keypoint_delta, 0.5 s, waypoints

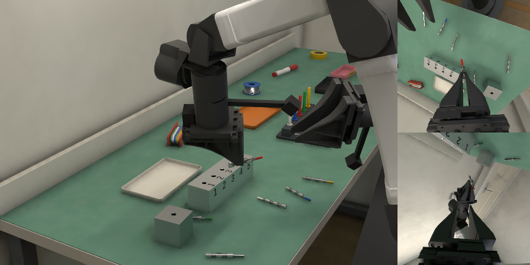R 176 388 917, -99 -1 -14, 14 29 -95, 26. L 69 425 893, 6 95 29, -10 30 -95, 7. Camera 1354, 0 39 92, 100 1 0

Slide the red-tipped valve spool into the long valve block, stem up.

R475502496503482517496487508 L490484521553489511544491502
